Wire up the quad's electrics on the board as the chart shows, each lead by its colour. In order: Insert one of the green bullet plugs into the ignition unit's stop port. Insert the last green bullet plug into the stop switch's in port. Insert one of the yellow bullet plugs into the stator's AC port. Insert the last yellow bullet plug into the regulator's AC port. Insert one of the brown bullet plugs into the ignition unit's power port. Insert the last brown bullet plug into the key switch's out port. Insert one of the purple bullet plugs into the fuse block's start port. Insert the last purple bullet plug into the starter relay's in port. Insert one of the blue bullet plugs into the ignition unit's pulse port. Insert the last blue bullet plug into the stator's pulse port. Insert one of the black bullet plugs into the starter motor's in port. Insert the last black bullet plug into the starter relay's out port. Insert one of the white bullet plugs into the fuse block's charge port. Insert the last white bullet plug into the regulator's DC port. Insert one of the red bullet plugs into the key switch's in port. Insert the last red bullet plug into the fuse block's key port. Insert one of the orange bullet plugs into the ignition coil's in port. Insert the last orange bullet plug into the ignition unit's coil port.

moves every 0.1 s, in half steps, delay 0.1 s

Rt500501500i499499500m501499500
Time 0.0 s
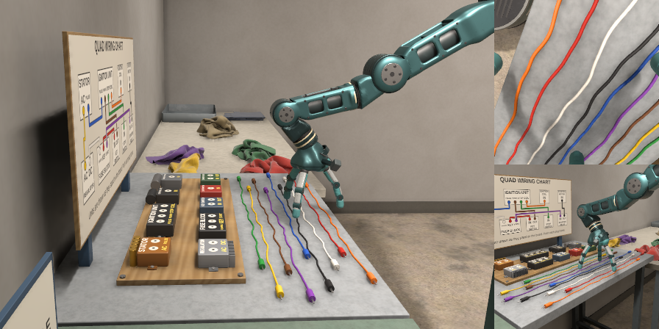C513 R541595543500600500400500493148t500416653i573542653m427542653e585512547

Rt500506500i492496501m508496501
Rt500525506i476486506m524486506
Rt500536507i476486505m524486505
Rt500536504i476486503m524486503
Rt500537498i476486499m524486499
Rt500537493i476486497m524486497
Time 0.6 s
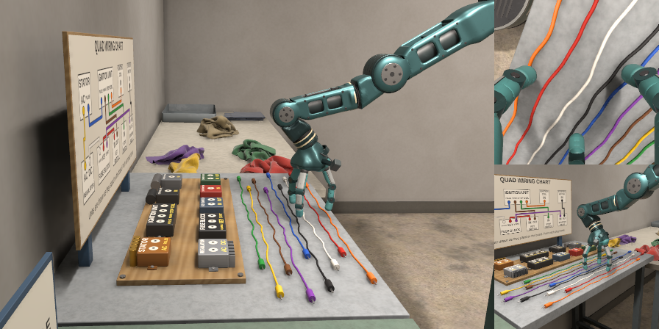C513 R541595544500600500400500493087t500452659i547527658m453527658e585512547

Rt500537487i478487496m522487496
Rt500534482i482490496m518490496
Rt500523485
hold
hold
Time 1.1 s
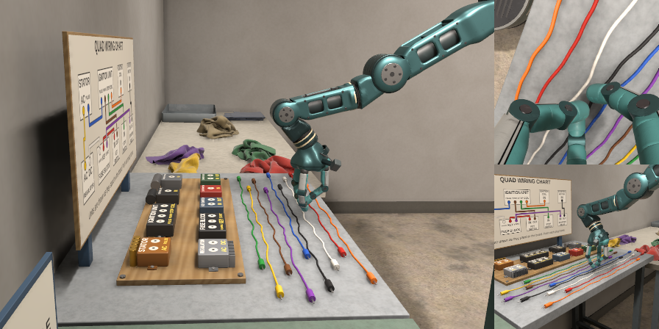C513 R541595544500600500400500493013t500508640i516509653m484509653e585512547

hold
R497500500500500503500
R477496500498500513500t500502496
R456492498498500524500t500502495
R439486498497498537500t500502495
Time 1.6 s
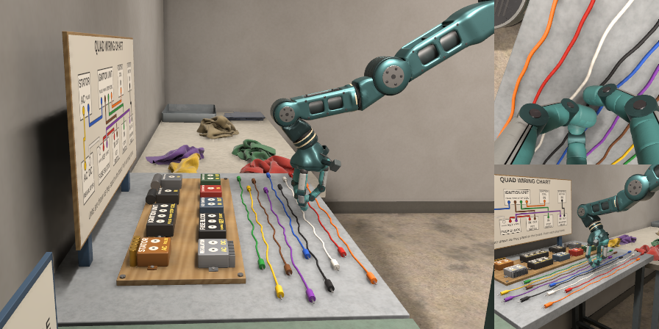C513 R539595543496600500400496493013t500512636i514508653m486508653e586514547

R436484498496498545500t500501497
R449480499496498548500t500501498
R466478499496498548500
R494476503496498548500
R520474506498498547500
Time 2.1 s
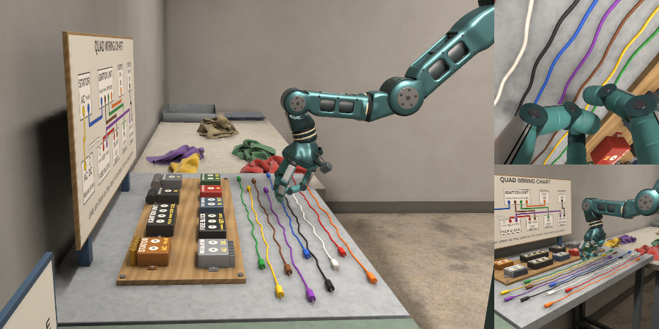C513 R525590543460592496409460492015t500515630i514508653m486508653e598528549

R554472509498496541500
R576468512499494537500t500500501
R592464517504492530500
R594462520508490526500
R576466524514488520500t500499502
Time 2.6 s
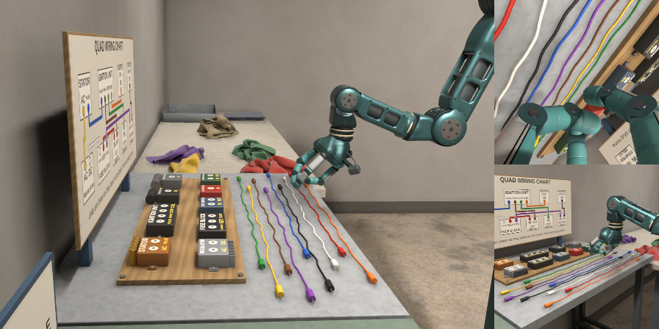C513 R538582546432573493428431489015t500515631i514508653m486508653e628546551

R551472523515488513500
R522484514511492506500t500499502
Rt500500501
Rt500501498
Rt500501497
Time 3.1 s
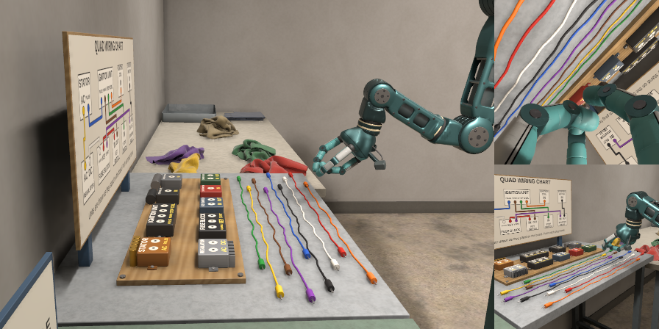C513 R550576550425566494437426477014t500514634i514508653m486508653e643549552

hold
B507500501
Rt500500499 B518500503
B532500505
B544500507
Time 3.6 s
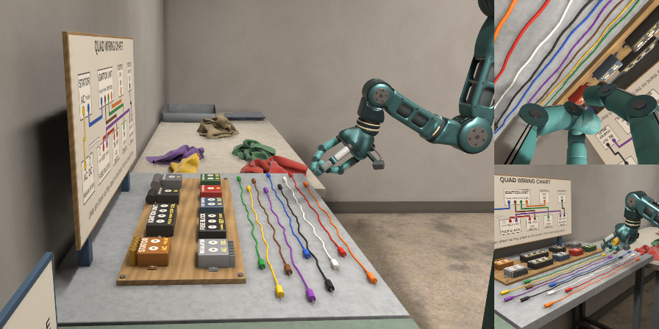C513 R548575549425565494437426477015t500515630i514508653m486508653e640549552

R489506500 B554500509
Rt500500501 B561501511
B565501512
B566501510
Rt500499502 B565501509
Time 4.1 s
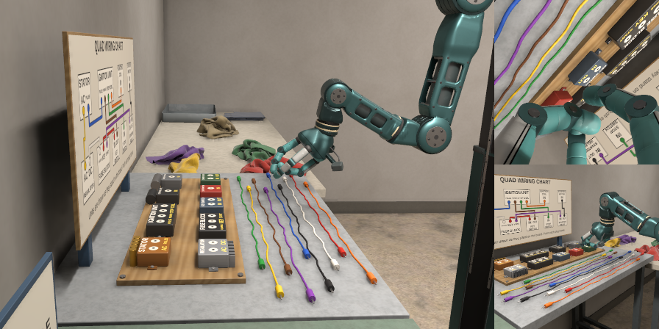C513 R519576543425566491438426475015t500515631i514508653m486508653e612549549

B560501509
Rt500499502 B553500507
B543500505
B532500505
Rt500501498 B519500505
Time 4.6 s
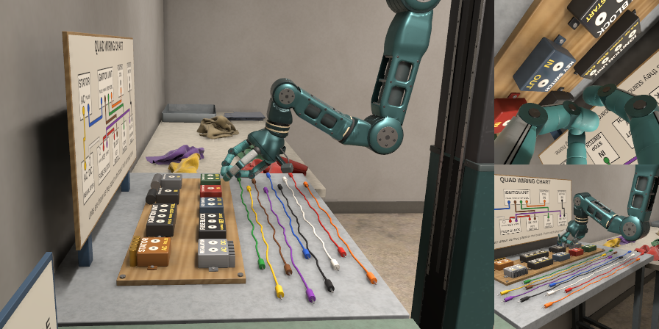C513 R489577536426566489438426473014t500514633i514508653m486508653e583549544

Rt500501497 B507500499
B500500489
B499500478
Rt500500499 B499500477
hold
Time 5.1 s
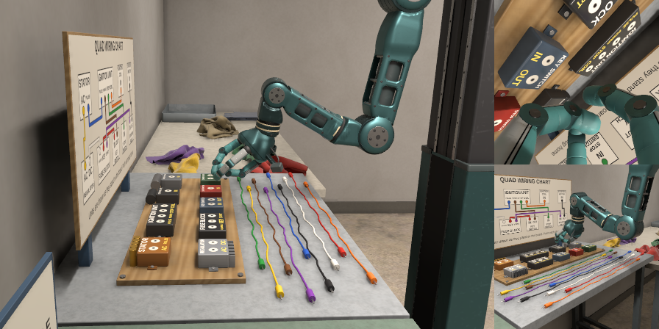C513 R485576536425566490438426474015t500515631i514508653m486508653e578549544

hold
Rt500500501
hold
hold
Rt500500501
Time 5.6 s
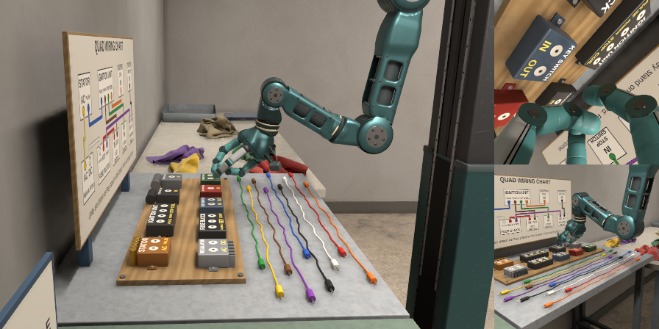C513 R485576540425566492437426476015t500515631i514508653m486508653e578549545

hold
Rt500499502
Rt500499502
Rt500499502
hold
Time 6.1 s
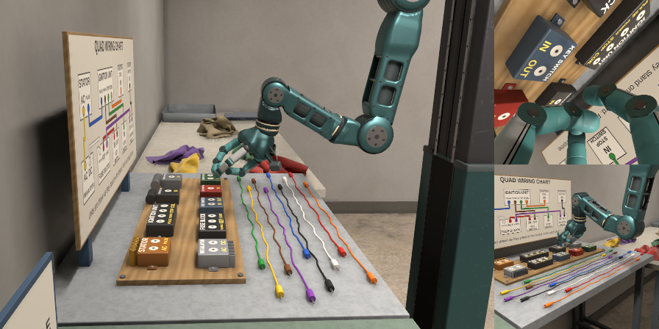C513 R485576540425566492437426476014t500514633i514508653m486508653e578549545

R511502495494504500500t500501498
R526506483486512497500t500501497
R546510470476520493500t500501497
R561512460468526490500
R571512453462530487500t500500499
